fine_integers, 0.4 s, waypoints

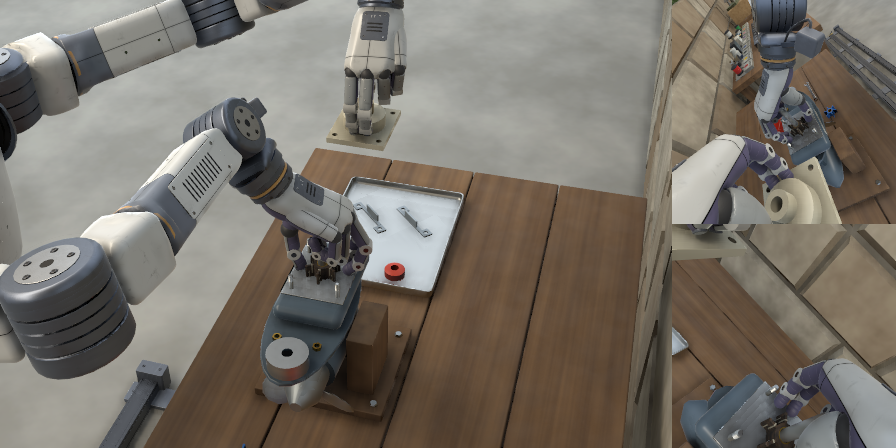R 543 104 217, 0 0 -100, 99 15 0, 45, tips 15 17 124, 24 77 125, 6 77 125, -10 40 66, -22 39 59. L 560 289 323, 0 0 -100, -4 100 0, 51, tips 15 -13 124, 24 -78 125, 6 -79 125, -10 -43 56, -22 -42 51. Base. Camera 767 -799 1012, -18 76 -62, 98 20 -3
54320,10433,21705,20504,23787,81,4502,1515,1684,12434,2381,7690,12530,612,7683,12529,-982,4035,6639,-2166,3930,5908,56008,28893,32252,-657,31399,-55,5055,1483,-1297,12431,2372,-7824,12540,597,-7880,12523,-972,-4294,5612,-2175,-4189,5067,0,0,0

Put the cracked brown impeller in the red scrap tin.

54319,10425,21734,20504,23809,97,3111,1524,2400,12438,2382,6833,12531,609,6824,12532,-1065,4040,6599,-2147,3928,5908,56003,28883,32272,-657,31400,-55,3610,1599,-2539,12337,2355,-7211,12534,600,-7240,12389,-992,-4234,5586,-2140,-4191,5060,0,8,2
